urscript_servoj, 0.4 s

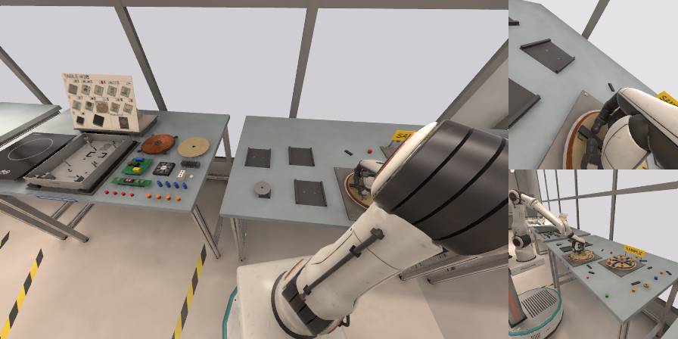R joints 59 4 123 39 38 -89, 409 -374 25, 0 0 -100, 96 -29 0, 2, tips 25 49 155, 26 81 156, 9 64 89, -15 61 79, -31 59 72. Torso joints 424. Base. Head -8 47. Camera 19 144 631, 68 -9 -73, -14 -99 0
servoj([1.0265, 0.0719, 2.1521, 0.6734, 0.6601, -1.5451])
rq_move(250)
set_thumb([0.025, 0.049, 0.155])
set_index([0.026, 0.081, 0.156])
set_middle([0.009, 0.064, 0.089])
set_ring([-0.015, 0.061, 0.079])
set_little([-0.031, 0.059, 0.072])
set_torso([0.424])
set_base([0.000, 0.000, 0.0000])
set_head([-0.1398, 0.8188])

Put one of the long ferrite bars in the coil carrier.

servoj([1.0255, 0.0745, 2.1541, 0.6766, 0.6568, -1.5478])
rq_move(228)
set_thumb([0.025, 0.041, 0.155])
set_index([0.025, 0.091, 0.156])
set_middle([0.009, 0.063, 0.096])
set_ring([-0.015, 0.060, 0.084])
set_little([-0.030, 0.056, 0.076])
set_head([-0.1376, 0.8200])
